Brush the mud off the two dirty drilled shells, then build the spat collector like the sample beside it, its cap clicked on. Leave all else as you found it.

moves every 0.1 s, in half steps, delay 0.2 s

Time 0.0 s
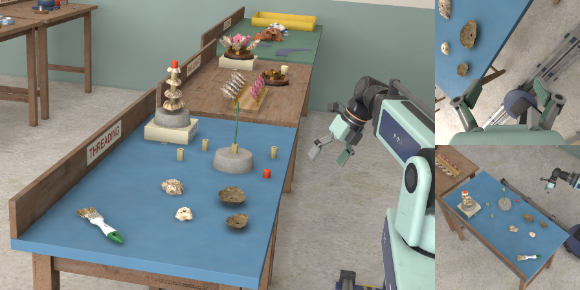C520 R580647639461591514584529545096e605596606

hold
R500494500
R500480500e502480499
R500462500e500462500
R500448500e500448500
R500442500e500442500
R500442500e500442500
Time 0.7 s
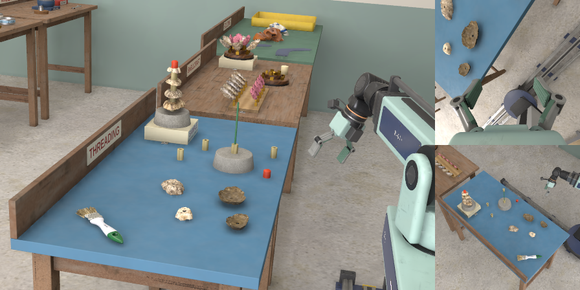C520 R580643639461591514584529545096e605593606

R500450500e500450500
R500468500e500466500
hold
R500498500
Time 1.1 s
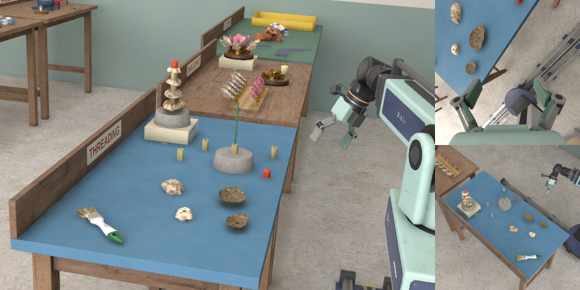C520 R580633639461591514584529545096e605583606

hold
hold
hold
R468482474512468493460
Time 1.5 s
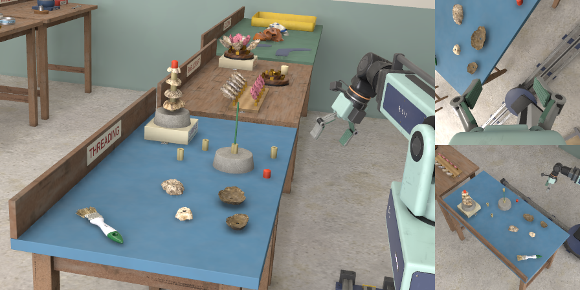C520 R580632639461591514584529545096e605582606

R435466451522438488460
R404456437530416484460
R394456443532410485500
R389458453531410487467
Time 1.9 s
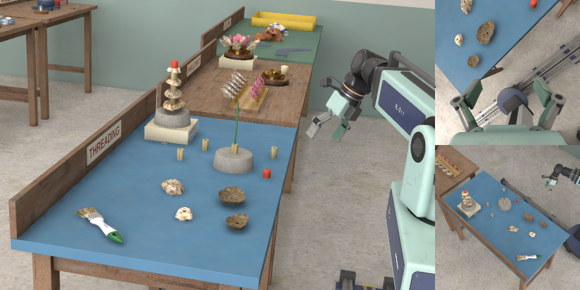C520 R571627632463592513569518570084e597578600

R386456457529410488500
R387456453529410488500
R390456448529410488500
R397456439531410488500
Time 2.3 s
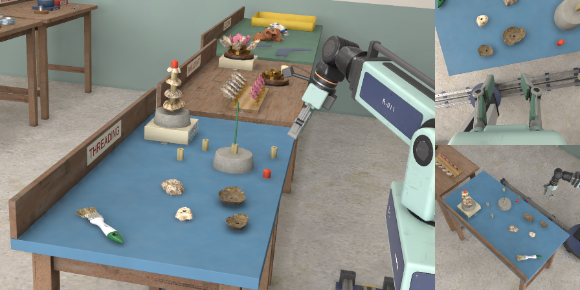C520 R554621625465593510528500596051e585573596

R402456430530410490500
R408456424530410490500
R412456419530408490500
R415456415530408490500
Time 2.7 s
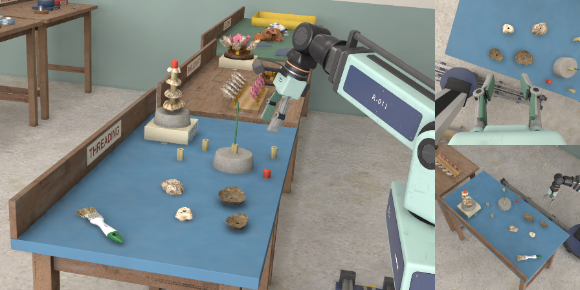C520 R536613614467594509473481594052e569566589

R416454414530408492500
R421454409530408492500
R424454406530408492500
R429456403530408492500
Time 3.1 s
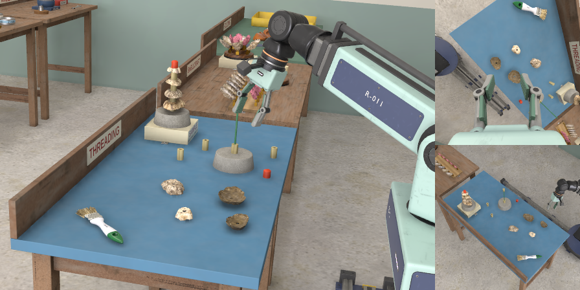C520 R520605599468594508426470560051e556559578

R434454400531408493500
R437454397531408495500
R442454395531410495500
R452456391531410495500
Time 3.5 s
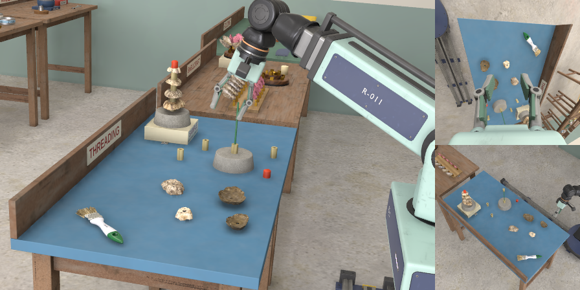C520 R508596582468594508405468505052e545553564

R463456388531410495500
R473456383530410497500
R477456382530412497500
R473456383530410497500
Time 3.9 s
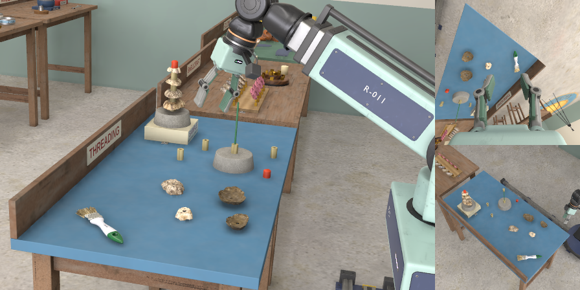C520 R500588562467594509418476449052e539547549

R467454389531412495500
R462460405527420494500
R463466424523434494500
R474480454513458498500
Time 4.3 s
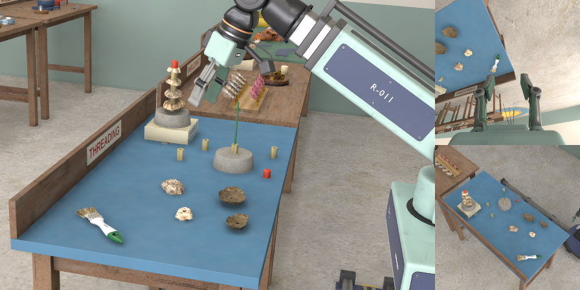C520 R495580542465593509457492410051e536541533

R487490479504480499500
hold
hold
R500500500500500500500
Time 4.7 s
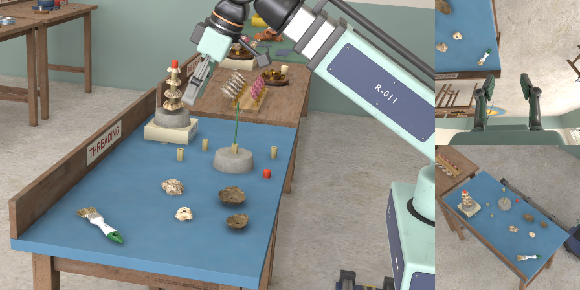C520 R490577534465593508480500402052e531537525

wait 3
B500496500
B500490500
B500482500
B500474500
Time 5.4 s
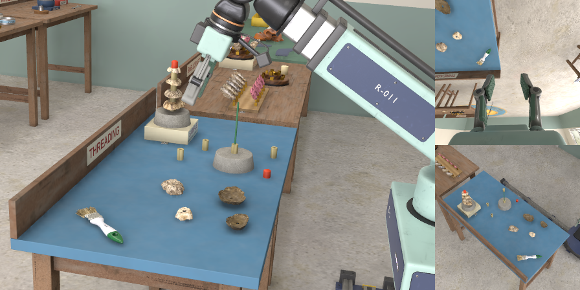C520 R490577534465593508480500402052e531537526

B500466500
B500460499
B500454499
R500500500 B500449500
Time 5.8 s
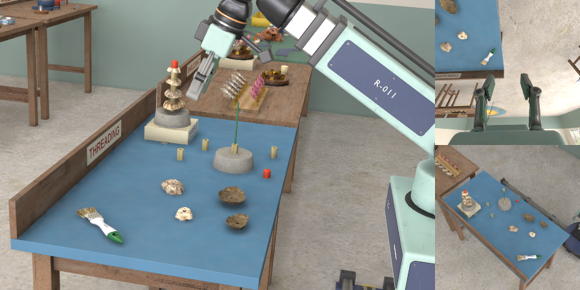C520 R493577544465593508480500402052e534537536

B501443500
B501439499
B500435499
B500432499
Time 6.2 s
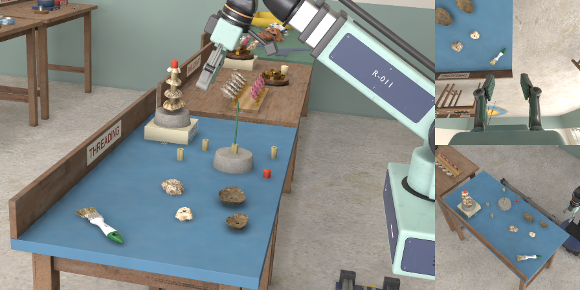C520 R497577566465593508480500402052e538537557

B500429500
B501428500
B501427499
B500428499
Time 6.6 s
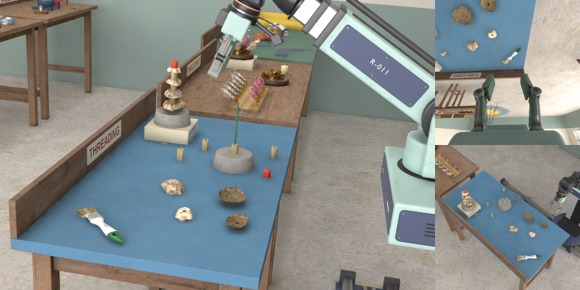C520 R503577595465593508479500402052e544537586

B500428499
B501430500
B501432500
B500436499
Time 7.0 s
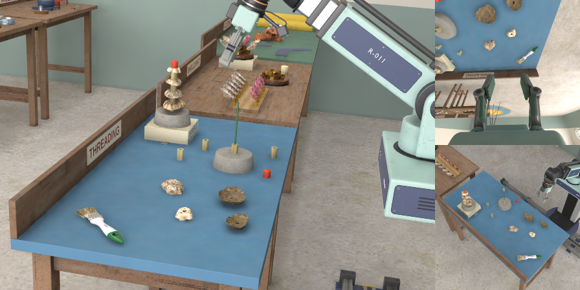C520 R509577626465593508479500402052e550537617

B500440499
B501445500
B501450500
B501455499
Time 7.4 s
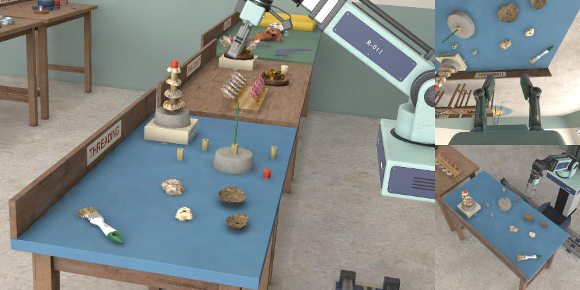C520 R516577656465593508479500402052e557537650

B500461499
B500469500
B501476500
B500483500
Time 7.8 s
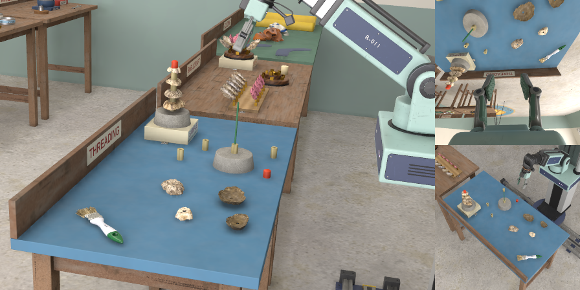C520 R519577673465593508479500402052e560537664

B500491500
hold
hold
hold
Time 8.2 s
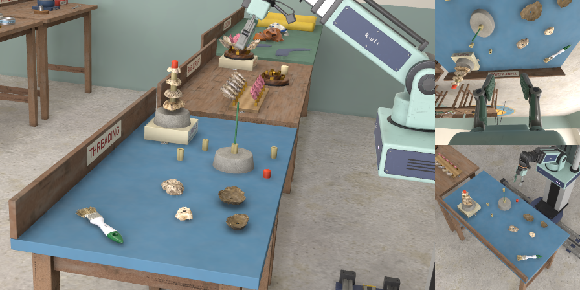C520 R521577681465593508479500402052e561537672

hold
hold
hold
hold
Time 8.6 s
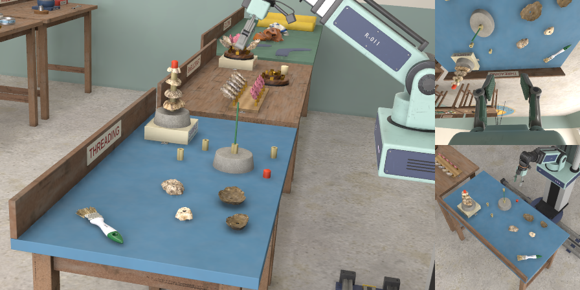C520 R520577680465593508479500402051e561537671

B500502500
B500507500
B499514500
B499522500
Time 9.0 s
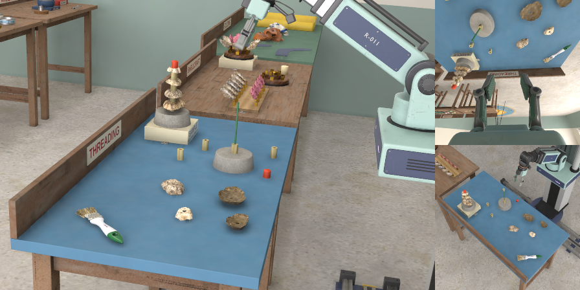C520 R520577680465593508479500402052e561537671

B500531500
B500539500
B499545500
B499551501
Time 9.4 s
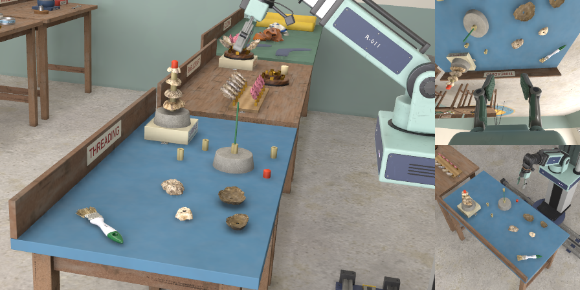C520 R518577670465593508479500402052e559537663

B500556501
B500561500
B499565500
B499569500
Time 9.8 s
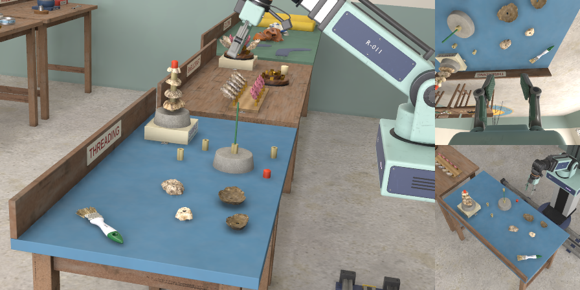C520 R513577647465593508479500402052e555537641

B499571501
B499572501
B500572500
B500571500
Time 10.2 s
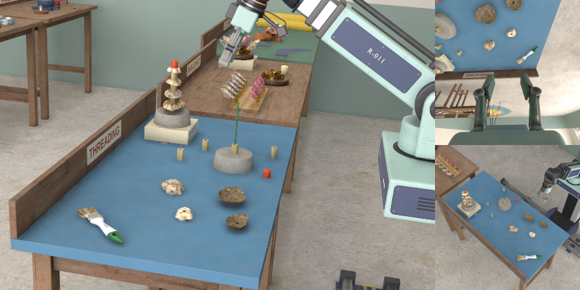C520 R508577618465593508479500402052e549537613

B499569500
B499567501
B499564500
B499559500
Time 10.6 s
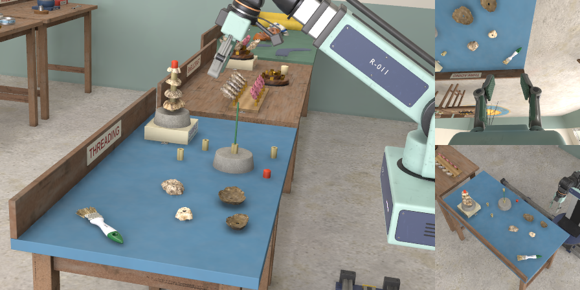C520 R502577588465593508479500402052e543537583

B500554500
B500548501
B499542500
B500535500
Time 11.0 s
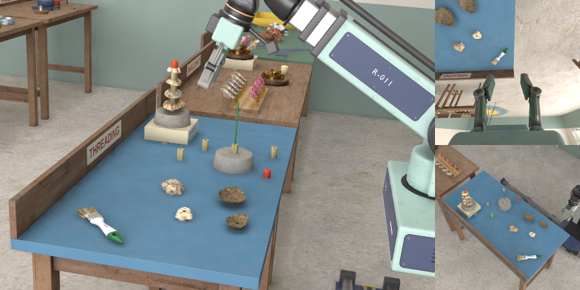C520 R496577563465593508479500402052e538537557

B500528500
B500520500
B500512500
hold
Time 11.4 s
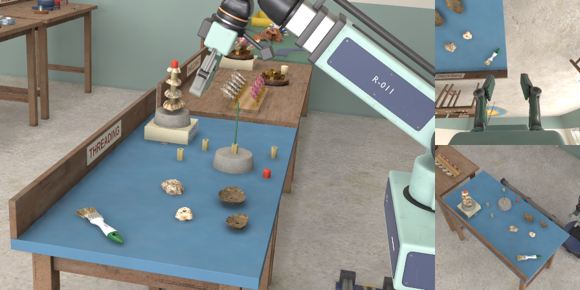C520 R493577549465593508479500402052e535537542

hold
hold
hold
hold
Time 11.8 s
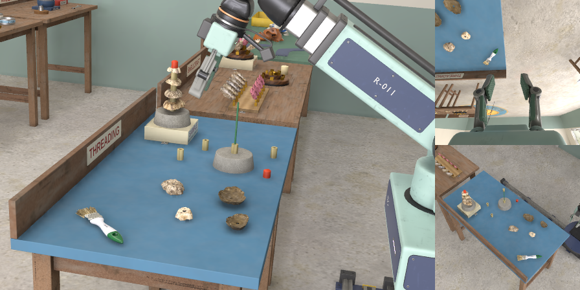C520 R493577548465593508479500402052e534537539

hold
R480534517500508500500
R458568533500516500500
R442596545500520500500
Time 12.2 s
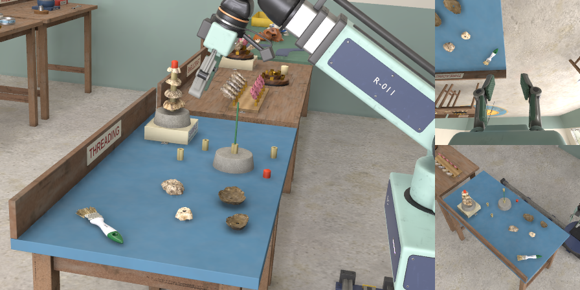C520 R493577548465593508479500402052e534537539

R439600548500522500500
R442598547500522500500
R441598549500524500500
R441598549500522500500
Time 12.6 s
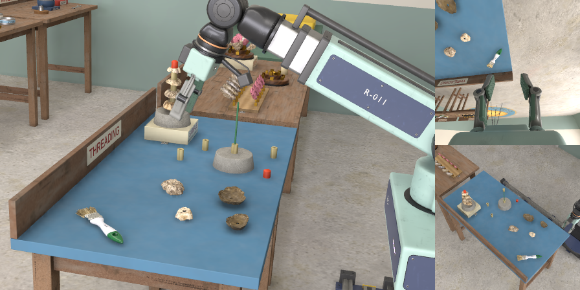C520 R484593555466593512468500405052e527548542

R441598549500522500500
R442598547500522500500
R442598547498524499500
R442598547499522498500
